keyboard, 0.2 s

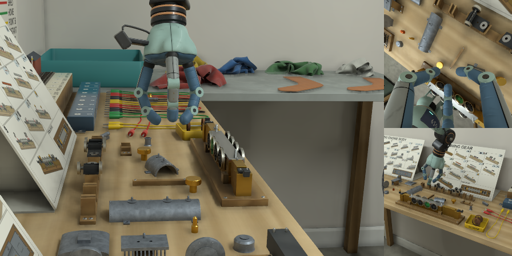R -29 189 879, 5 94 -33, -12 33 94, 37, tips 0 -26 146, 23 13 146, -23 13 146. Base. Camera 304, 1 23 97, 100 -3 0

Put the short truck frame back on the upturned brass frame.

> a42 s15 i1 x14 thumb 0 4 -1 index -4 -3 -2 middle 4 -2 -2
